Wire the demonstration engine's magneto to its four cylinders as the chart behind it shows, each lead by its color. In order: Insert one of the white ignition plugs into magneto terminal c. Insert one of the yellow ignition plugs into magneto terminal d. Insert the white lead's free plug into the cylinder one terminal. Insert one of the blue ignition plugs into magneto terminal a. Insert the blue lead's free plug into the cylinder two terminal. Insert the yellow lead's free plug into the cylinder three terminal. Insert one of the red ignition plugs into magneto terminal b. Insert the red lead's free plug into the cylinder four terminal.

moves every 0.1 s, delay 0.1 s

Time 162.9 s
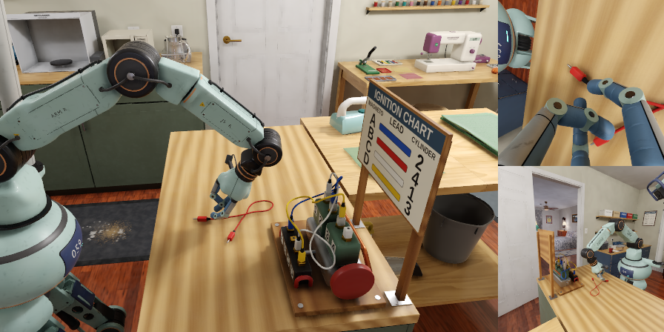C531 R475655453442581509580559486026t500528603i515509647m485508646e440553441

hold
hold
R496503503500497499500
R491506506499495499500
R486508506
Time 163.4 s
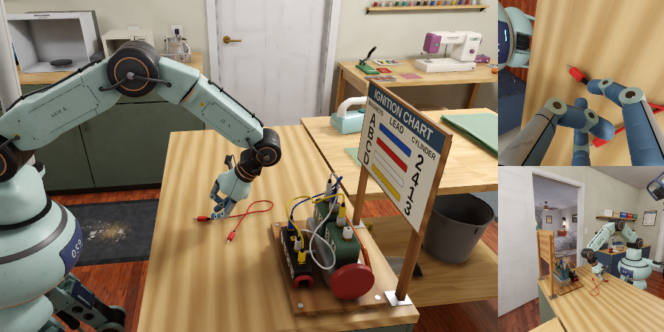C531 R474656454443582508581558489026t500528603i515509647m485509646e440552442

R485510503500499500500
R487510501
R491508500
R495506501
R498504501
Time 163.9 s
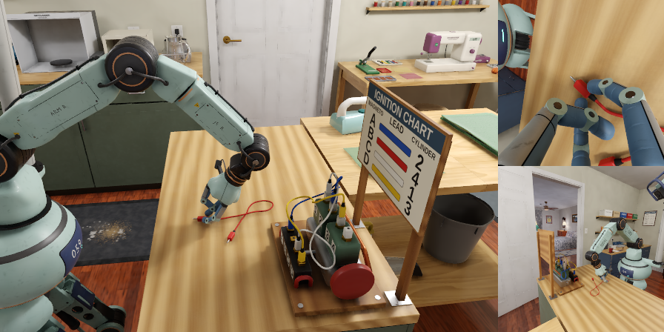C531 R467660455443582507581558490026t500528603i515509647m485509646e439551443

R499502500
hold
hold
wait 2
R499501500
R499502500
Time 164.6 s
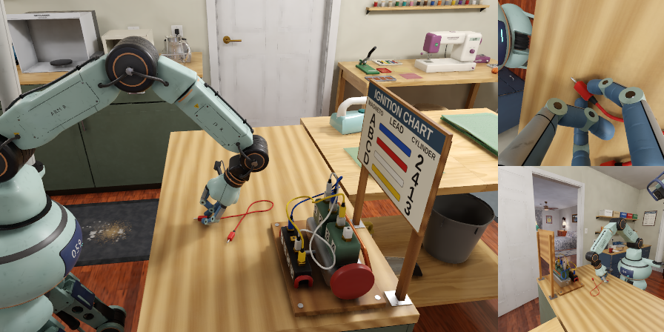C531 R467661456443582507581558490026t500528603i515509647m485509646e439551444

hold
hold
hold
hold
Ri483490492m518489491
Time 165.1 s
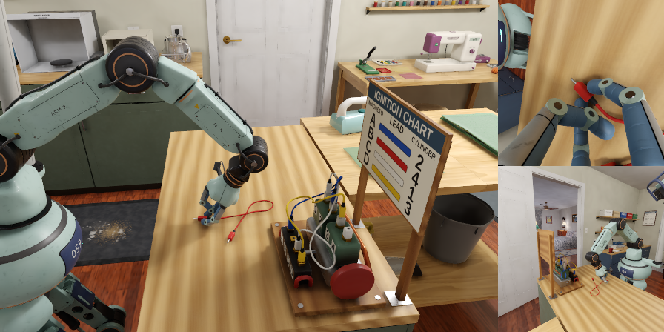C531 R467662456443582507581558490026t500528603i515509647m485509646e439551444

Ri475485483m525486483
Ri475486481m525486481
Ri473491481m527492480
Ri474496484m526497484
Ri474498485
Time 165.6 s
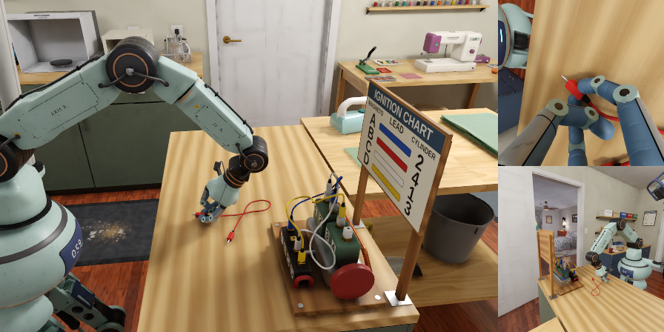C531 R467662456443582507581558490019t500528603i512497643m489497642e439551444

hold
Rm526498484
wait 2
R499494500499499496500
R499487500498498491500
R499482500497498486500
R499479499496497482500
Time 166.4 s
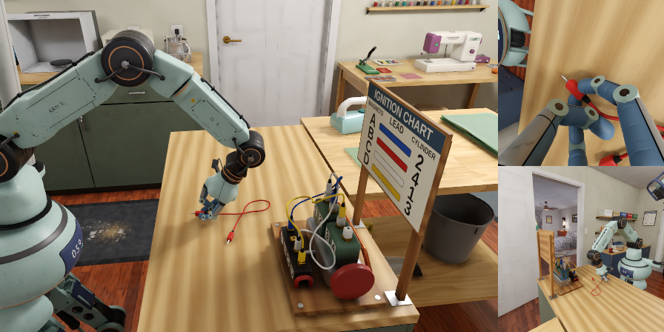C531 R467659455448585505585552490019t500528603i512498643m489497642e436546444

R500472494495496477500
R502467489495496475500
R508467478495496474500
R515472468494496474500
R522478461495496475500
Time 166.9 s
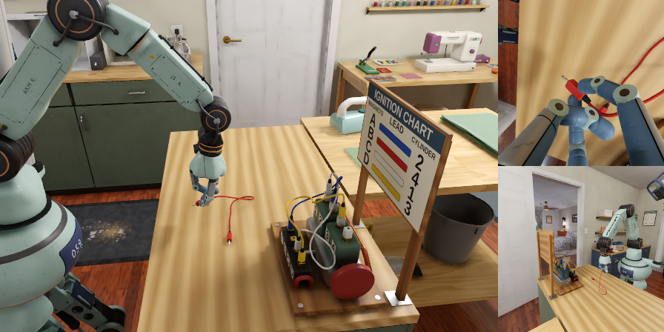C531 R469645450488599494599512494019t500528603i512498643m489497642e415522442

R527483457495497477500
R532487457495497478500
R536490460496497478500
R540493464498496479500
R545495467499496479500
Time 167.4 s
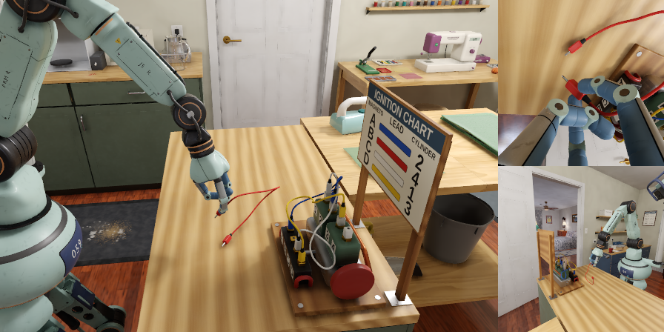C531 R486635428531594487595469501019t500528603i512498643m489497642e404515435

R549497473502495478500
R551500479504494477500
R548502487505492477500
R544504494506491477500
R536507499507491481500
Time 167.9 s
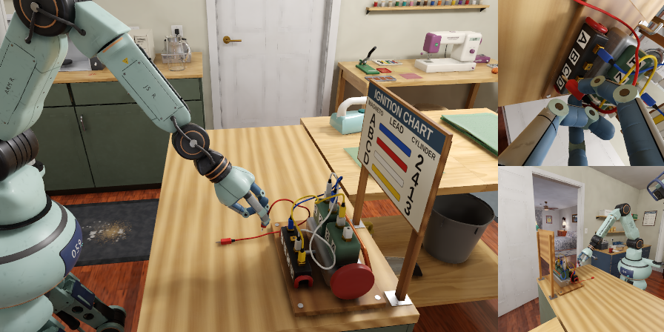C531 R514634416569572499572431508019t500528603i512498643m489497642e416523426

R528509501506492487500
R520509501503495493500
R512509501
R506506501
hold
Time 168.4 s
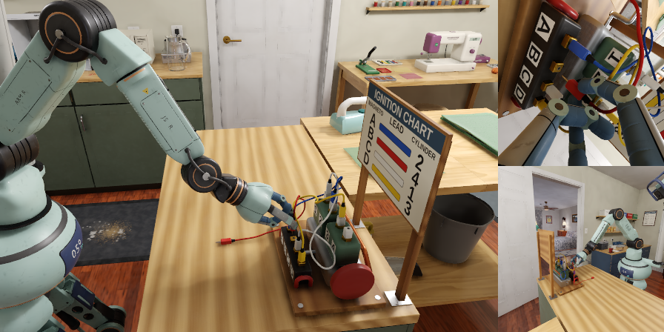C531 R526638417580560510559420509019t500528603i512498643m489497642e424531423

hold
hold
hold
R500503500501500499500
R500505501
R500506501
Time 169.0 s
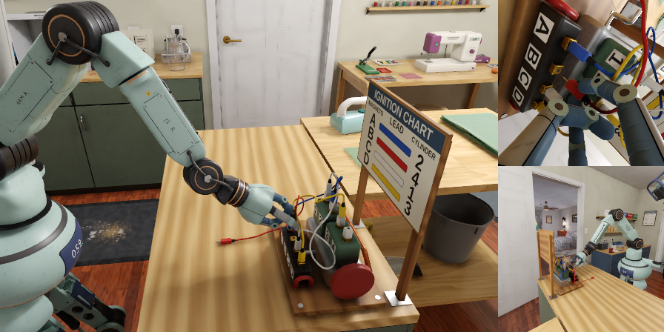C531 R526638417580559510558419509019t500528603i512498643m489497642e425531423

R500506500
R500507500
R500508500
R500509500
R499511500
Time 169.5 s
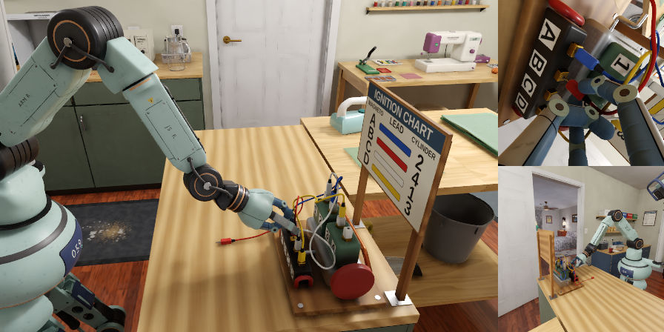C531 R526642417581558511558419508018t500528603i512499643m490498642e427534422

R499513500
R501513500
R500513499500496501500
R500513499500491501500
R501509498500488501500
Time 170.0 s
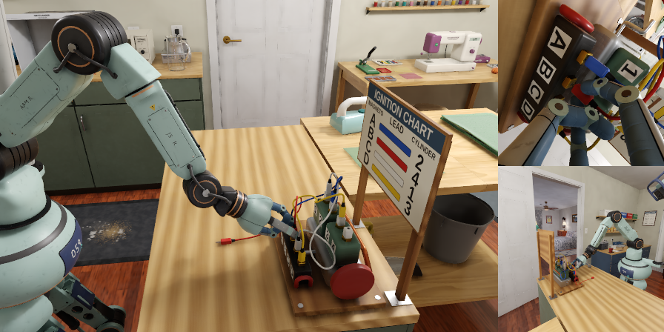C531 R526645417580558512557419510018t500528603i512502644m490501643e429536421

R501509498500487501500
R502509498500487502500
R502509498500489502500i472494483m524491483
R502510500501498501500i473494484m524492483
R502510501501508501500
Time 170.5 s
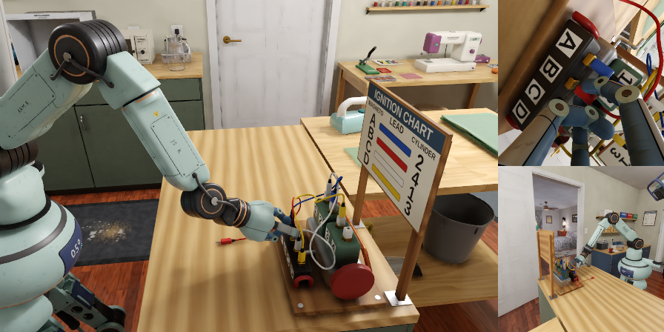C531 R525646417576558529553418522018t500528603i514502645m491504643e430538416

R502510502501512502500
R502510502501513502500
R502510502501515502500
R503510502500515502500
R503507502
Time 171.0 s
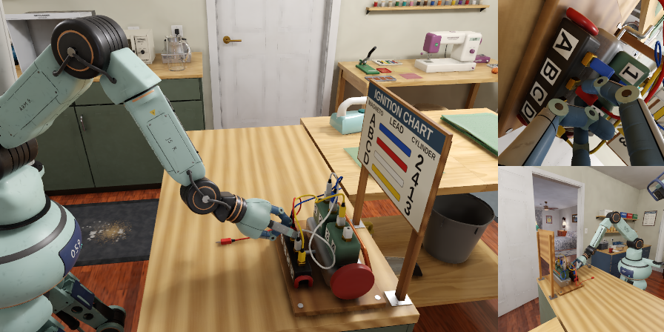C531 R525646417581557514556418509019t500528603i513502645m491505643e429537421

R504503501499504502500
R504501501
R504500501
Rm525494483
hold
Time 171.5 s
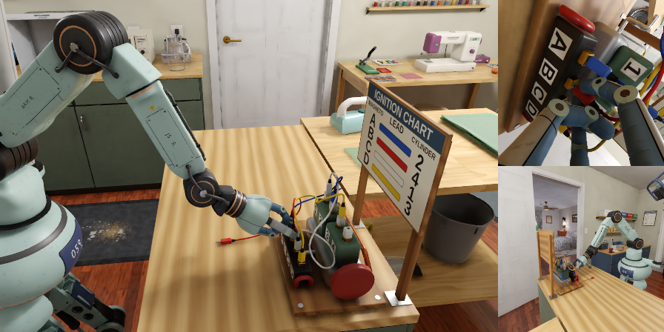C531 R525645417581558507558419505018t500528603i512500644m490501643e429535423

hold
Ri510506499m492506498
Ri513508498m487507498
Ri513508498m487507498
Ri515506498m486506497
Ri522506502m481508501
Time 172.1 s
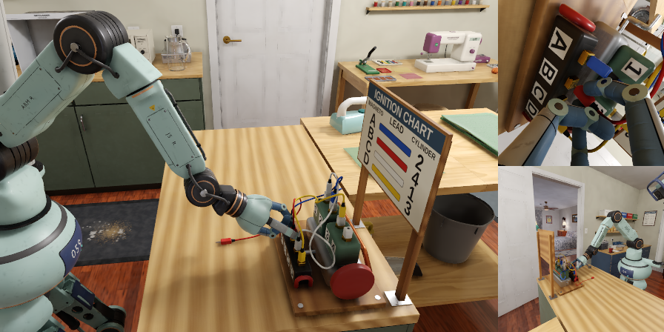C531 R525646417581558507558419505023t500528603i514504640m486505638e429535423

Ri530506506m475510506
Ri528503507m478509508
Ri522500506m487502507
Ri515498506m495496506
Ri509497506m502492505
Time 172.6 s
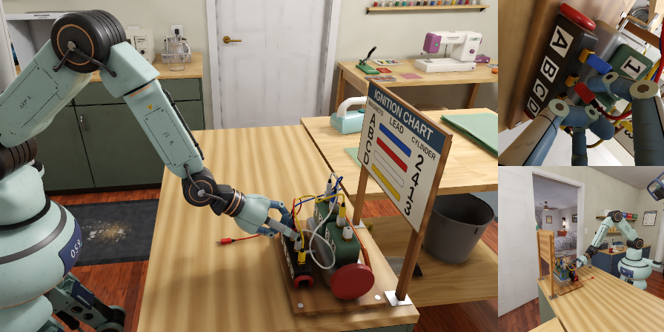C531 R524645416581558507558418505035t500528603i523503640m477509639e428535423

Ri505498505m507489503
Ri503501506m507491503
Ri504505506m503496503
R504504502i507508505m497504502
R501498502i510511503m490510500
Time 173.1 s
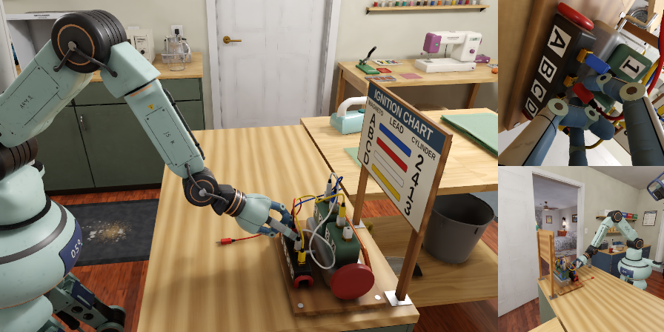C531 R525645417581558507558419505026t500528603i519503646m485501644e428535423

R499491502i512511500m490512497
R497486502i512509497m490512497
R496486501i510505496m495506498
R497491500i499501500m502499503
R499497500i493499503m506496505
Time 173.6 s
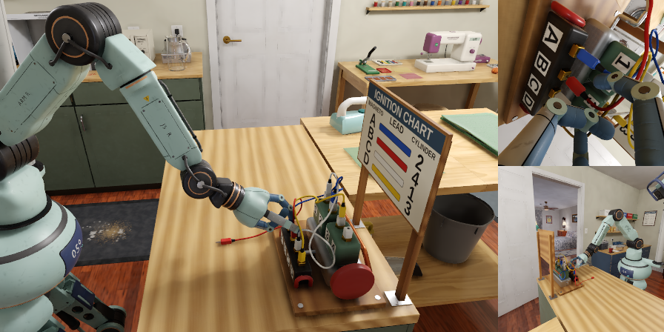C531 R524640417581558507558419505042t500528603i527511643m475514641e425531424

Ri491498503
Ri493498501m505498502
Ri496499500
Ri491496501m509496501
Ri484492498m515492498
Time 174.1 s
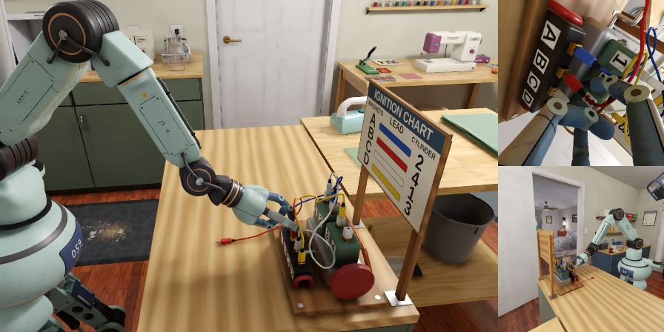C531 R523639417581559506558419505032t500528603i519510646m481510646e424531424

hold
hold
Ri491496496m509495496
Ri487494493m514493493
Ri483493490m518492490
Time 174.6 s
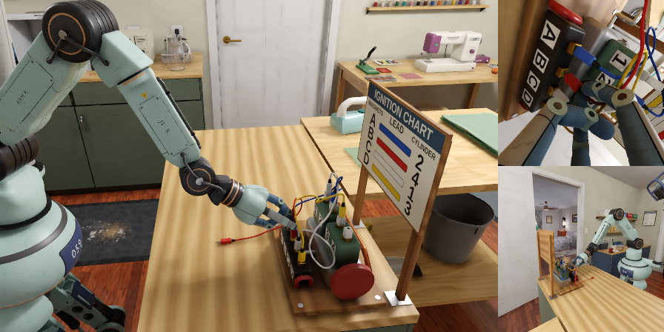C531 R523639417581558506558419505016t500528603i509504647m491504646e424530424

Ri479492487m521491487
Ri476493484m524492485
Ri473493482m526492483
hold
hold
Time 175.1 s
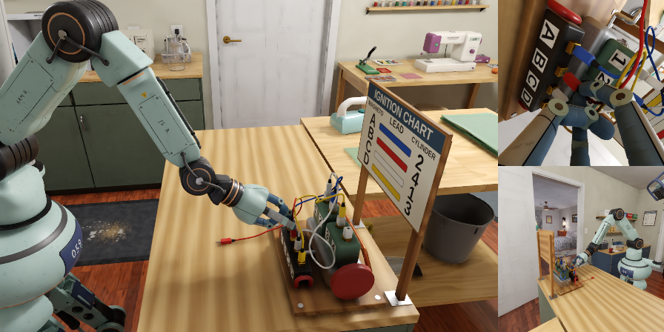C531 R523639417581558506558419505013t500528603i508501646m493502646e424530424

hold
Ri495502498m504502498
Ri492503497m506503497
R502505500i490504496m508504495
R503507500i488502494m511502493
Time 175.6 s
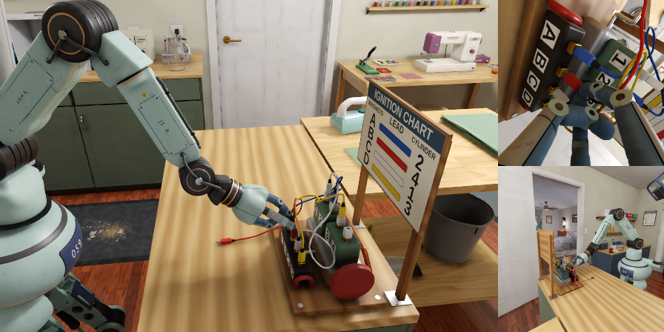C531 R523639417581558506558419505014t500528603i506504646m493504646e425531424

R501510500i486499492m514499491
R500513499i485493490m517493489
R499517499
R499520499i497488497m506488497
R500523500i495478494m508482495
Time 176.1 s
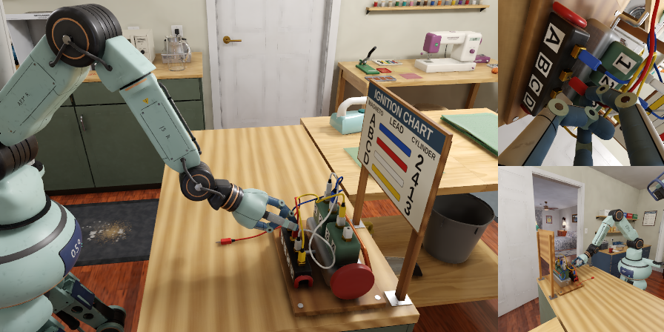C531 R523642417582557507557418505022t500528603i506513646m492513646e426533424

R501524500i491469490
R501524500
hold
R504520500
hold
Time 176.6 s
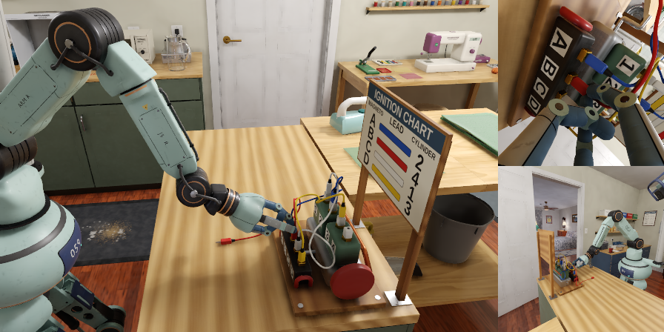C531 R522643417583555507554416505023t500528603i508512648m492513647e428534423

hold
hold
hold
R505513500
R505506500
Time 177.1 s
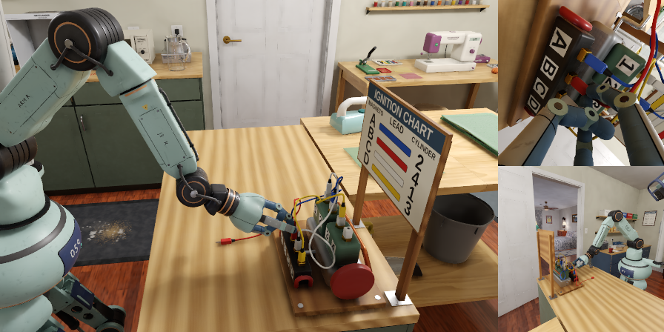C531 R522643417583555507555417505020t500528603i508510648m492510647e427534423

R505502500500500505500
R504501500
R502503500i490480489m508490495
R500505500i490480489m508491495
Ri490480489m508491495
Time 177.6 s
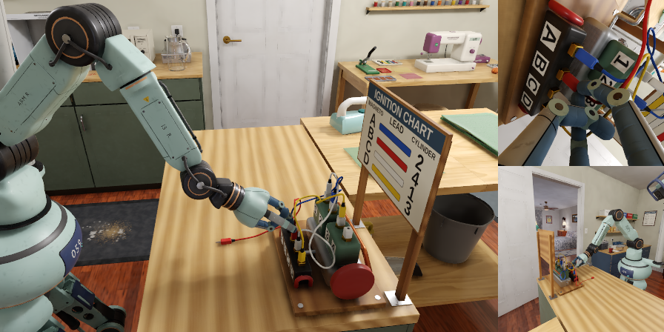C531 R524640417582557507557418505014t500528603i508498646m492499646e426532424

Ri490480489m508491495
Ri501495497m496502500
Ri512509500m488509500
Ri512510500
Ri510512499m486506498
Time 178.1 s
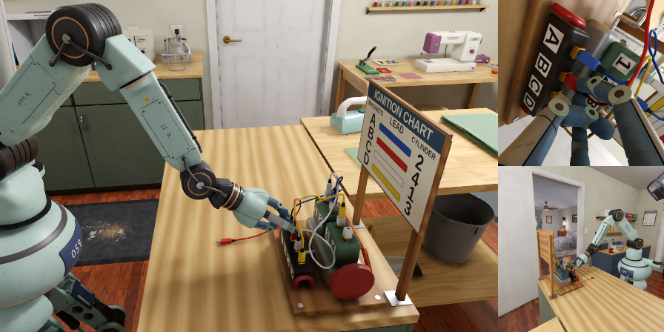C531 R524642417581558507558419505021t500528603i513498645m488504646e426532424

Ri504505501m492504500
Ri498503501m501502501
Ri496502502m505501502
Rm506500501
Rm504500500
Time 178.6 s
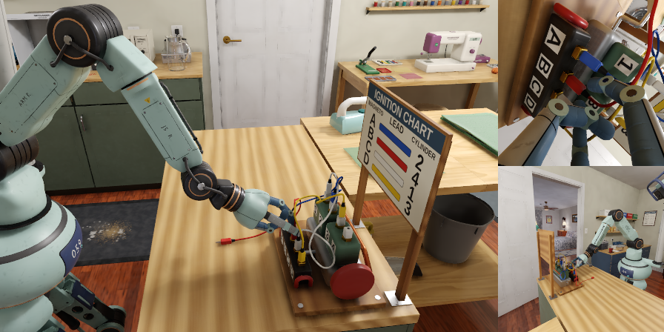C531 R524642417581559507558419505028t500528603i516508647m483508647e426532424

Ri499501500
hold
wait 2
R490496499
R480491499499501502500
R474487501496503508500
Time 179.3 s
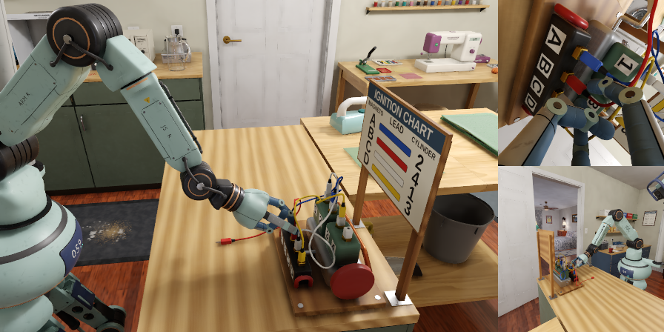C531 R521641417580559506559419505027t500528603i515508647m484508646e423529424

R472488503493504515500
R474490506492504520500
R477493509492504524500
R481497511493503526500
R483500513493502526500
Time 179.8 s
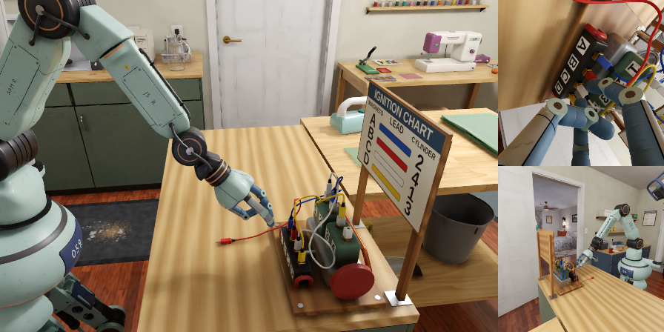C531 R508636419561579494579439509027t500528603i515508647m485508646e413520430

R485504515495501528500
R488509517497501529500
R491513517499501530500
R493516516500500531500
R494519515502500531500
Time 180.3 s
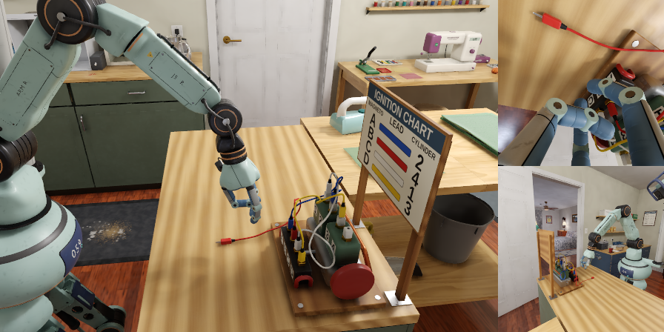C531 R499640427509599486599492510027t500528603i515508647m485508646e424530435

R496521512502500530500
R497521508502500530500
R497519506502500528500
R497516503502500523500
R496514501501500517500
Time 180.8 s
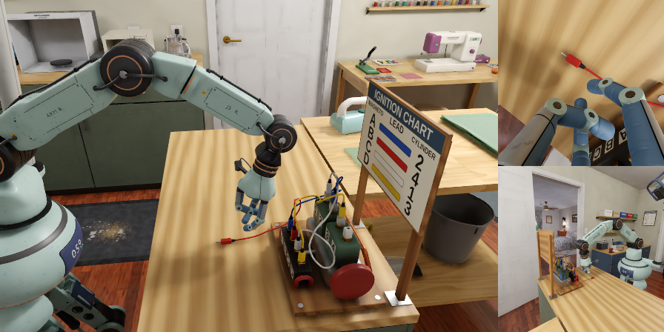C531 R495650432461592490591540511027t500528603i515508647m485508646e441554436

R496511500501500512500
R496509500501500508500
R498506499500500504500
hold
hold
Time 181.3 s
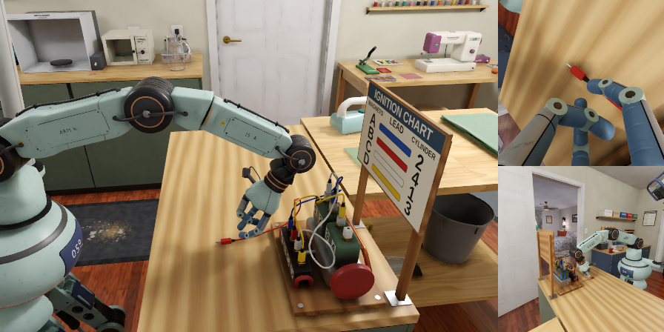C531 R493655433443582491581558512027t500528603i515508647m485508646e448571436

hold
R496505502500499501500
R491509503501497501500
R486511501
R485511499
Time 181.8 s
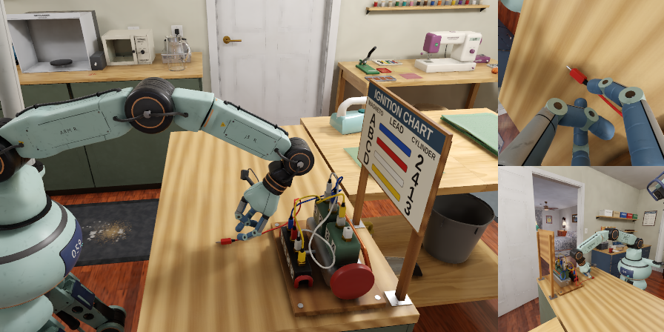C531 R491657433442581490580558514027t500528603i515508647m485508646e447569437

R487510498
R491508498
R495506499
R497504500
R499502500
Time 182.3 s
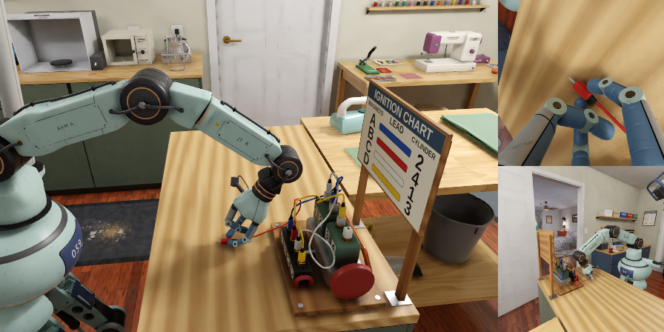C531 R485661432442581490580558514027t500528603i515508647m485508646e446566437

hold
Ri499501499
hold
Ri491496500m508496500
Ri477486483m501500500
Ri475485482m516491492
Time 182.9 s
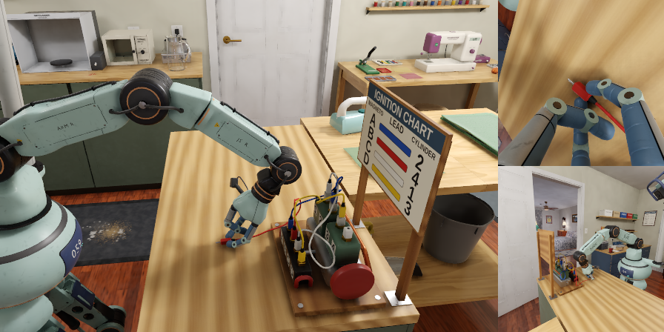C531 R485662432443581490580558514023t500528603i512507647m486507647e446566437

Ri475487480m523489485
Ri475493478
Ri473501476
Ri486502482
Ri496502494
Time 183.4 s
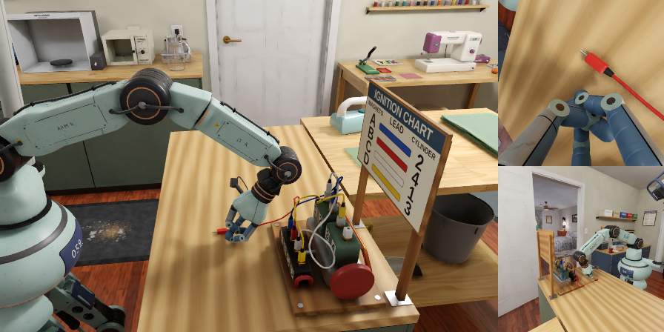C531 R485662432443581490580558514016t500529600i486491623m502500638e446566437

Ri500502499
Ri501501501
Rm505496495
hold
Ri500502501
Ri506505512m489505510
Ri516511518m481509510
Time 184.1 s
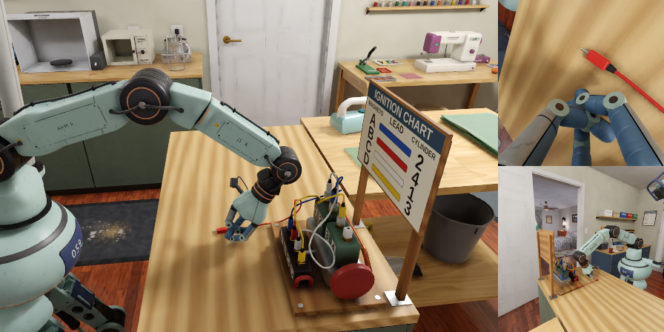C531 R485662432443581490580558514016t500529601i488491622m504499637e446566437

Ri523515519
Ri522514515
Ri514509509
hold
Rm498502500
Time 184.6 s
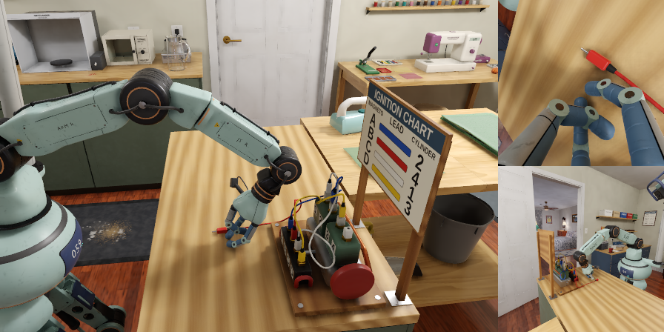C531 R485662432443581490580558514024t500528603i513508645m486508647e446566437

Rm498503500
Rm497503500
Rm498503500
hold
Rm500502501
Rm501501502
R500499500m502500503
R501494502
R502488505500499500500m502499501
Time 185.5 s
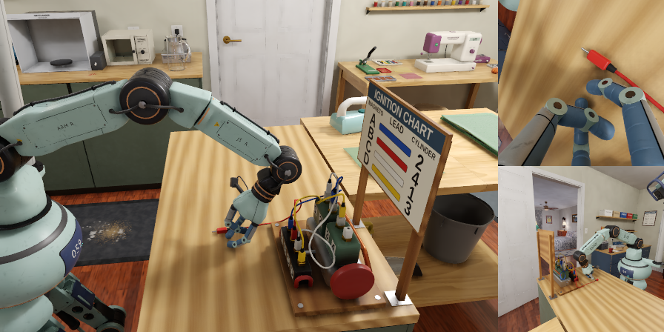C531 R485661433442581490580558514026t500528603i514508646m485510649e446565437

R505484514499498499500m501499499
R507484523499498499500m500499498
R508490527500497500500
R508497526m499500499
R505500516500499500500m499500500
